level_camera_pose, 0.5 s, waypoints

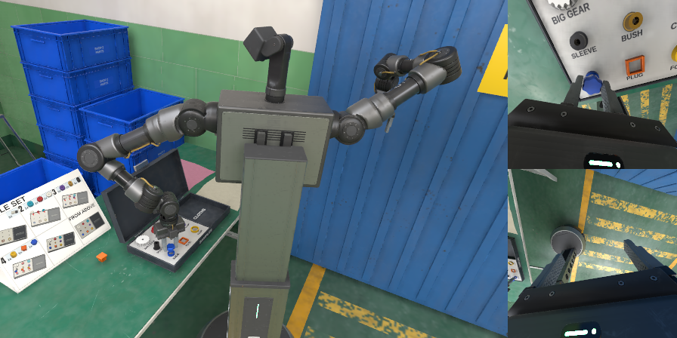R 578 546 1387, 0 100 0, 100 0 2, 110. L -258 967 1020, -1 100 0, 82 0 57, 34. Base. Camera 1845, 4 50 87, 100 -8 0
R644636597500600500600500502110 L435742505499600500582500557034 B500500500

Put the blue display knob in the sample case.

L436744505499600500582500557000
